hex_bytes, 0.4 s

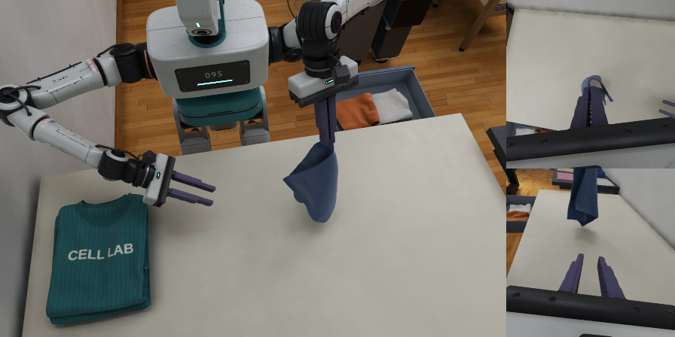R -138 902 383, 85 52 -10, -11 0 -99, 30. L 151 668 418, 18 92 -34, -90 1 -43, 3. Base. Camera 1871, -2 89 46, 100 2 0

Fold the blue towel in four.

8A179599778C92C848C377CC7F08888267DF5B9FFF800800800
